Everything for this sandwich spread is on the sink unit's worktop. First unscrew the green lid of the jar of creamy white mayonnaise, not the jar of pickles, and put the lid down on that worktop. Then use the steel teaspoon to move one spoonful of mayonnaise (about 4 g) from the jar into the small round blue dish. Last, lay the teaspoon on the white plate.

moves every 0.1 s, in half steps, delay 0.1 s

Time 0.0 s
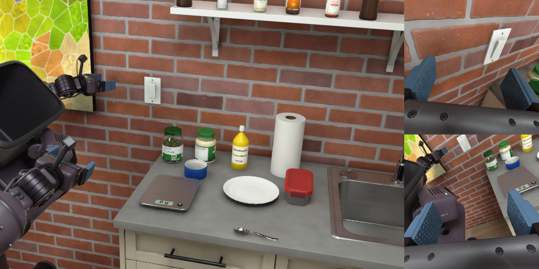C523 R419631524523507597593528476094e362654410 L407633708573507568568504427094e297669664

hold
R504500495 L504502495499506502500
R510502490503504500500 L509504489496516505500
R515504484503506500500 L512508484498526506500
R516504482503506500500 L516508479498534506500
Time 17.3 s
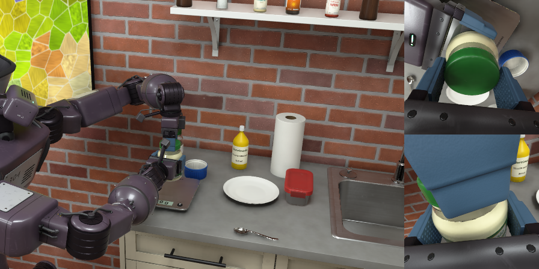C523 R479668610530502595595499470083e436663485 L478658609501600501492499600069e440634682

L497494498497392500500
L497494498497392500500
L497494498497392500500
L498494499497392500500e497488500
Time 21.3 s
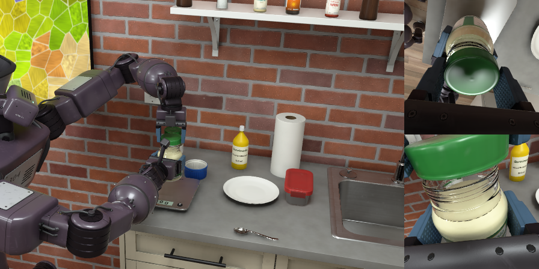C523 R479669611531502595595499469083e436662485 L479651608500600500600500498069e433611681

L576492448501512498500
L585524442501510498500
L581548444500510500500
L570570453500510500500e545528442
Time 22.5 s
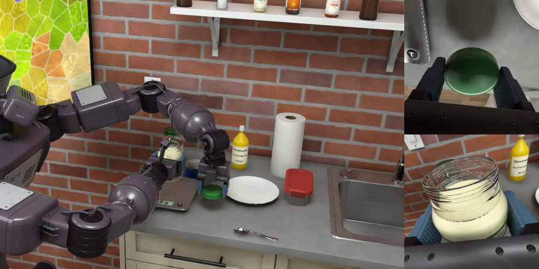C523 R479669610531502595595499469083e436662485 L516690584500600501597500476069e458628648

L506566495e510536487
L500548500e505524496
L498544503500500500519e504520498
L496528502e501510498
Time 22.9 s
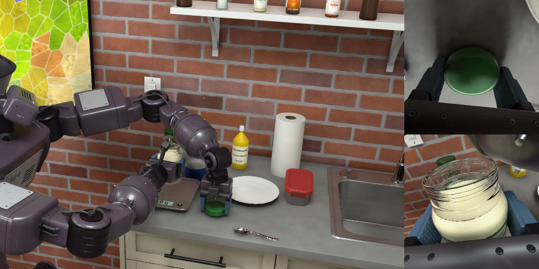C523 R479671610530504595595501469083e436662485 L518703583501600500597499475069e461635644

hold
hold
hold
hold
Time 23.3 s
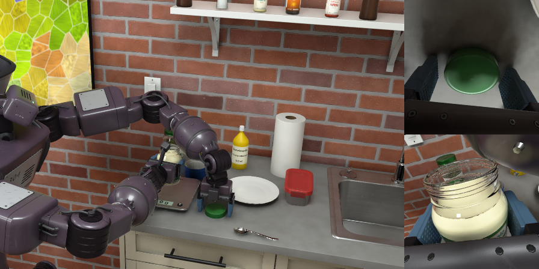C523 R478672610530505595595502470083e436662484 L518704583501600500597499475088e461636644

hold
hold
L494472501502502501500
L493436502500504500500
L488406506496514495500
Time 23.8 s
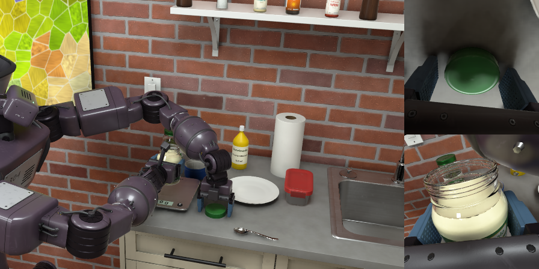C523 R478671610531504595595501469083e436662484 L517703583501600501597500475088e461636644

L481402511493526492500
L481408515493534489500
L479416517491536488500
L478418516490536487500
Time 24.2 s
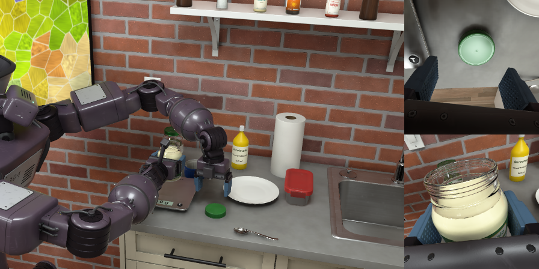C523 R479669611531502595595499469083e436662485 L514684585506600496591493460088e457627651

L476420514493534487500
L476424514495534486500
L476432514495536486500e473474538
L476444517497536488500e473474535
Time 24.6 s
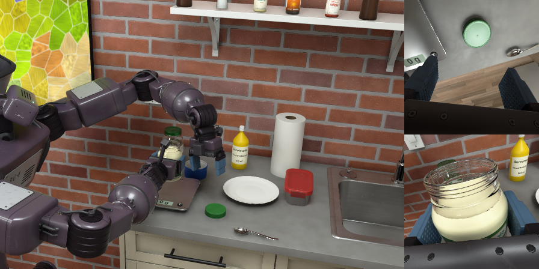C523 R479669611531502595595499469083e436662485 L510667588514598489577482439088e451621661

L475454516499536489503
L475466516500536490500
L475474516501536488500
L474480518503536490500
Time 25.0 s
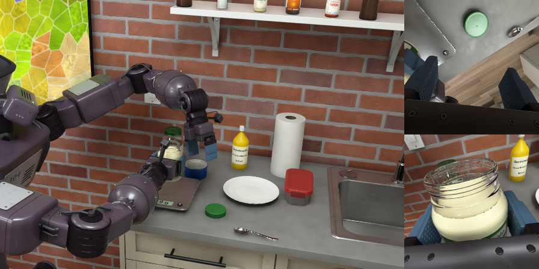C523 R479669610531502595595499469083e436662485 L505657591518597483557476421091e446617668

L472482516503538490500
L472486516503538490500
L474490518506536489500
L474494518506536489500
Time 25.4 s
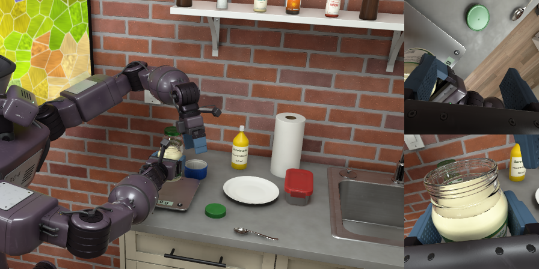C523 R479669610531502595595499469083e436662485 L499654594521596480531474409091e441617674

L473494515506536489500
L474496518506536489500
L472496516506536489500
L472498516506536489500
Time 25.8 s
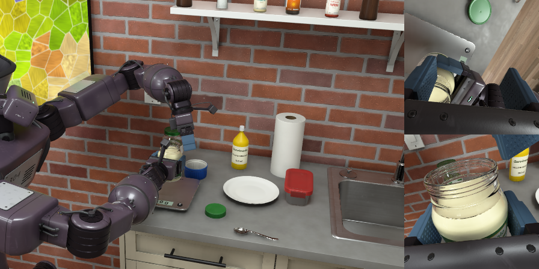C523 R479669611531502595595499469083e436662485 L494653598523595479504477403091e437617680

L472498516507536491500
L474498518507536491500
L474498518506536489500e474496523
L472498516507536488500e473492522
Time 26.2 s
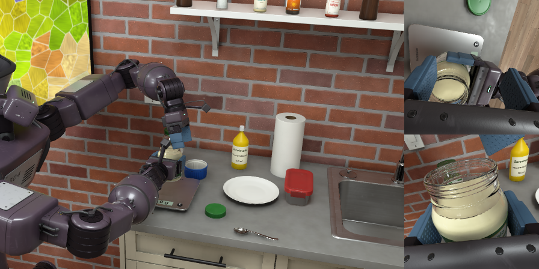C523 R479669610531502595595499469083e436662485 L488652601524594477477483404091e432618685

L469498517509536489500e473500525
L472498516509536489500e477502523
L474500518506536489500e474502523
L474502518507536488500
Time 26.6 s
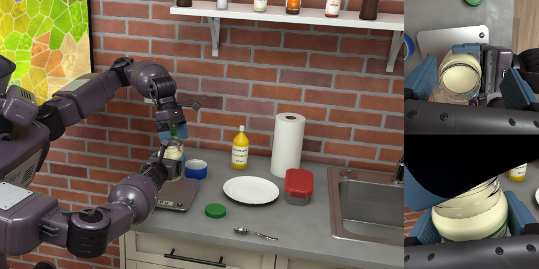C523 R479669610531502595595499469083e436662485 L482652604526594476452491413091e427617689

L472508516507534488500
L480524512506526492500
L489542507504516495500
L496546502
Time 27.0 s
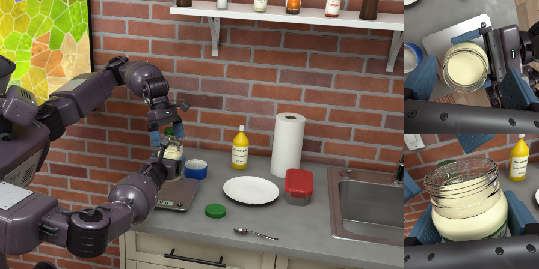C523 R479669611531502595595499469083e436662485 L477654608527593474432500426091e421618694

L497538500
L497520500
hold
hold
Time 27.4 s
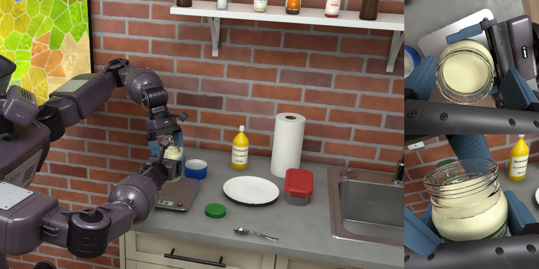C523 R479669611531502595595499469083e436662485 L476662608527593474430501428091e421620694

L500502500500500500460
L500502500500500500460
L500502500502500501460
L500502500503500500460
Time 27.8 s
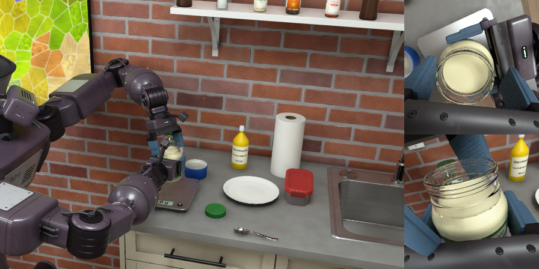C523 R479669611531502595595499469083e436662485 L476662608527593474430500429089e421620695

L494500495500500500460
L494504495500500500490
L495506496500502500490
L496508495500502503490
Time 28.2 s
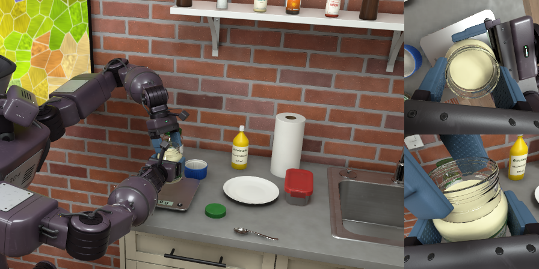C523 R479670610531502595595499469084e436663484 L477661609528592475431501428065e420620695

L496508495500502503490
hold
hold
hold
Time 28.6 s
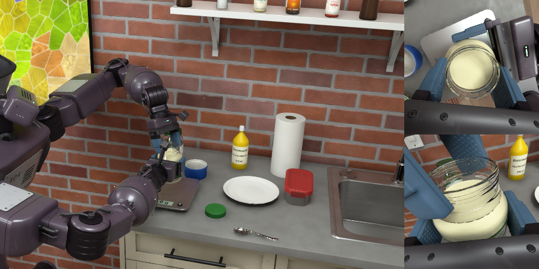C523 R479670610531502595595499469083e436663484 L477661609528593475431501428065e421620695

hold
R501488506500498500511
hold
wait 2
R496504495499500502460 L504486511
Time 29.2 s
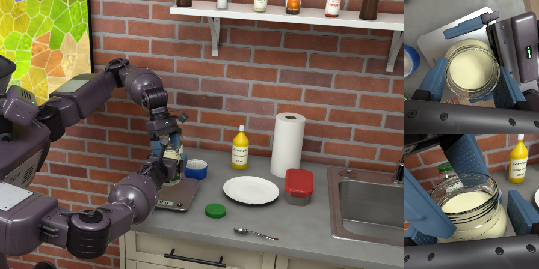C523 R479668611531501595595499469094e436662485 L476663608527593475430501428065e421620694

R492502481500500500460 L509480530498498499500
R488500470500500500460 L518478549500492500500
R485500463 L525478562502482501500
R488498457 L533476569502472501500
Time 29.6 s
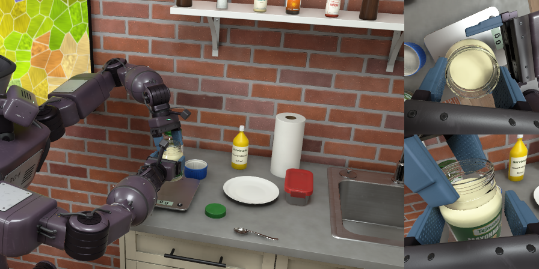C523 R478668607531502595595499469080e435662481 L478661614527593475432500427065e418620696

R486498453 L535476573502466504500
R481496452497502500519 L535474573502464504500
R482496451497504500500 L535476573502462501500
R484494452496506502536 L535478573502462501500
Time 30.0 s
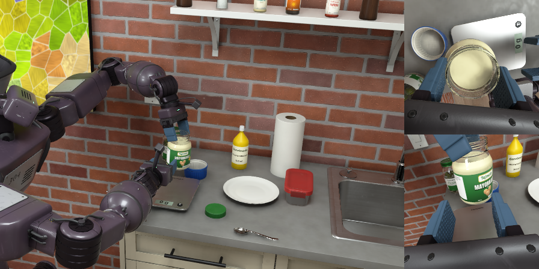C523 R475668598531502595595500469054e433659472 L485657629529594483450500414065e413620699

R484498452495506504500 L535484573502464501500
R487496452495508504533 L536488571502464501500
R487498452495512504500 L533494571501464498500
R487494452493514502500 L532496570501464498500
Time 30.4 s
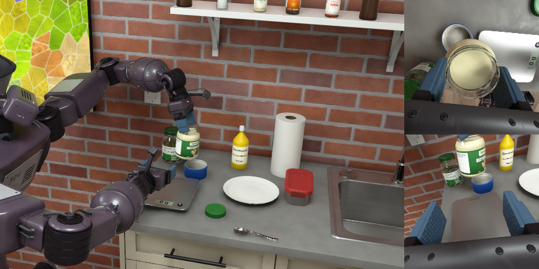C523 R472667588536506593593500464090e430650463 L492655644531595492475501403065e411620701

R485494451492514504500 L530502569501464498500
R485496451494514505500 L530510569501462498500
R488496450495514504500 L528516568501462496500
R487496452493514502500 L528520568501464496500
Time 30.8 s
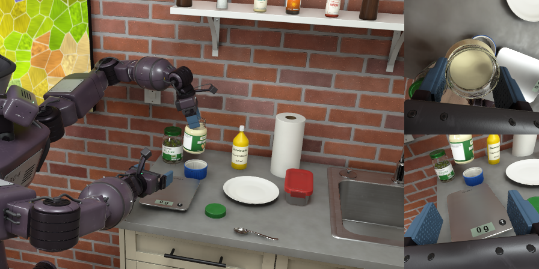C523 R469666577545511588589501454094e425637457 L499656659533594502501502400065e410621701

R485494451494516501500 L528520568501464496500
R485494451496516502500 L528526565501464496500
R488496453496514502500 L528534565499466494500
R489496459496514502500 L523544556501472496500e504500495
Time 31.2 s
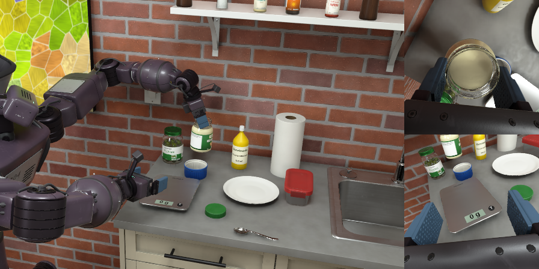C523 R466665567555515582583500445094e420628451 L504661674534593511527502404065e409622702

R490496464497512500500 L514552541500484497500
R491496470499510502500 L506548522
R492496474499508502500 L500540510500498500500
R495498484 L499528502
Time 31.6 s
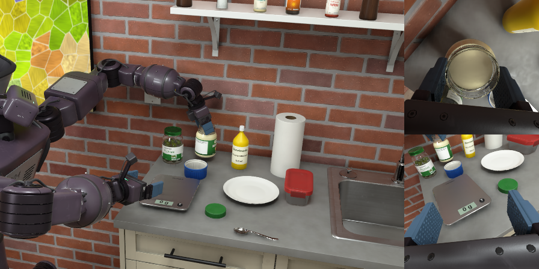C523 R465665559562517577578500438094e415623447 L508672683534593516540500408065e410623702

R496498492 L498520499
L498516499500502500523
hold
L497502500502500501500
